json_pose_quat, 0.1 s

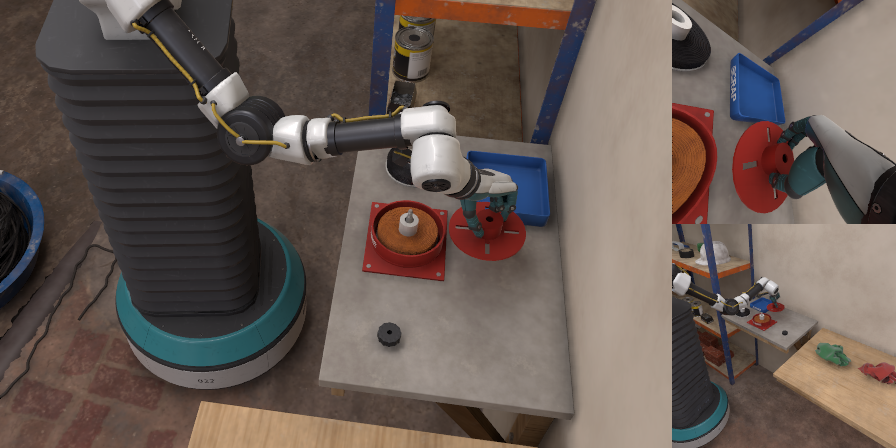R 622 -426 960, 27 -22 -94, 74 67 6, 39, tips 15 19 124, 25 74 125, 6 73 125, -10 43 56, -22 41 51. Base. Camera 319 -1198 1884, 3 64 -77, 100 -3 1
{"arm": {"position": [0.622, -0.426, 0.960], "rotation": [0.170, 0.406, 0.897, -0.044], "gripper": 0.039, "thumb": [0.015, 0.019, 0.124], "index": [0.025, 0.074, 0.125], "middle": [0.006, 0.073, 0.125], "ring": [-0.010, 0.043, 0.056], "little": [-0.022, 0.041, 0.051]}, "base": [0.000, 0.000, 0.000]}

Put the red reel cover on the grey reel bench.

{"arm": {"position": [0.642, -0.433, 0.925], "rotation": [0.175, 0.409, 0.894, -0.046], "gripper": 0.024, "thumb": [0.018, 0.057, 0.111], "index": [0.022, 0.052, 0.119], "middle": [0.006, 0.054, 0.118], "ring": [-0.011, 0.042, 0.056], "little": [-0.021, 0.041, 0.051]}, "base": [0.000, 0.000, -0.001]}
